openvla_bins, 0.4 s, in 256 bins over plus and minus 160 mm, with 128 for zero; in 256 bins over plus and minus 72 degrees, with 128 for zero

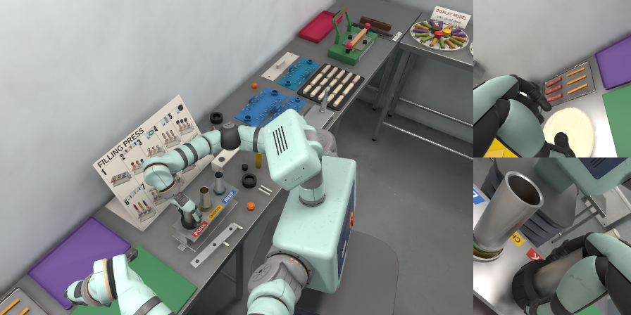R -153 194 1252, 1 67 74, 81 43 -40, 50, tips 13 9 105, 20 72 106, 5 71 105. L -319 320 850, 0 67 75, 99 8 -8, 21, tips 14 -16 90, 14 -62 92, 5 -37 63. Base. Camera 1181, 0 -67 -75

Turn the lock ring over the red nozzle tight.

128 128 129 128 128 127 174 128 118 128 128 132 128 128 134 128 128 128 128 128 128 128 65 128 128 128 128 128 128 128 128 128 128 128 128
